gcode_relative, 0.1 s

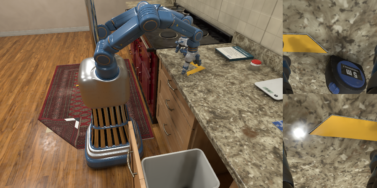R 558 -230 972, 9 5 -99, 86 50 10, 115, tips 0 -72 116, 15 70 117, -15 69 118. L 594 -20 970, 1 -6 -100, -43 90 -6, 115, tips 0 70 116, 15 -68 118, -15 -68 118. Camera 46 -1188 1548, 15 78 -61, 98 -20 -1

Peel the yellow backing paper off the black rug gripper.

T2 G91 G1 X-0.8 Y5.4 Z0.0 A1.9 B0.6 C-0.9 S114.6
